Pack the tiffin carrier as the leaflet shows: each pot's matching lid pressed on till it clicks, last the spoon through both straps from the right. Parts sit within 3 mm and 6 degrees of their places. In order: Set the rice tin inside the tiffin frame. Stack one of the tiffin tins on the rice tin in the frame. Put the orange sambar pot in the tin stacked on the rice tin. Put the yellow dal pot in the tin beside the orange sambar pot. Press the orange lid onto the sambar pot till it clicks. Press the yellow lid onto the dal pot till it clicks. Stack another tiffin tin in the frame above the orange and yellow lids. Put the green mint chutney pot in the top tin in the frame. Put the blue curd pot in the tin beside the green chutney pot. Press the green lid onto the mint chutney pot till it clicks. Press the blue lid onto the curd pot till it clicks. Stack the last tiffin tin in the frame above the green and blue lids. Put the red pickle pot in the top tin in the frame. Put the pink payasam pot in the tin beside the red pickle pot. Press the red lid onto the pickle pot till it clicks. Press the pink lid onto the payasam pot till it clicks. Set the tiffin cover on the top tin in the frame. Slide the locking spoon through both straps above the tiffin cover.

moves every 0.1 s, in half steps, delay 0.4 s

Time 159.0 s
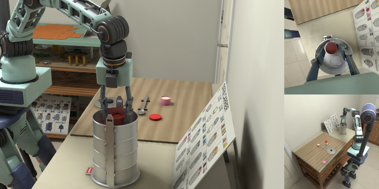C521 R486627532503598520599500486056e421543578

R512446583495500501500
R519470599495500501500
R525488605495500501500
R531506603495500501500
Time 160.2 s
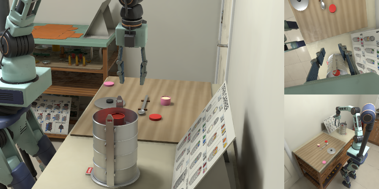C521 R498613579502599511599500486056e419523606

R537536595495500501500
R538538594494500499500
R538536594494500499500
R536536597495500501500
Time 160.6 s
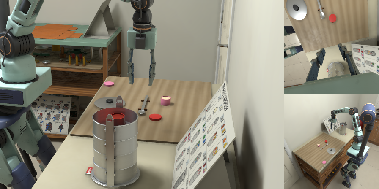C521 R506621600500600506599500487056e425523613

R537536595495500501500
R538536594494498499500
R537536595494498499500
R539536596494500499500
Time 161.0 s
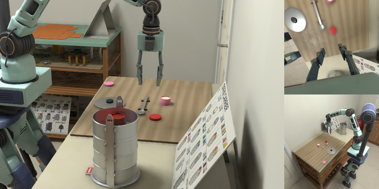C521 R513628618500600501599500487056e432526618

R537536593496500500500
R535534592496500500500
R533532586
R529528574
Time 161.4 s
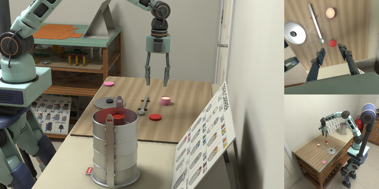C521 R521636640499600497599500487056e442532627

R524524558
R516516539
R510510527
R505504512
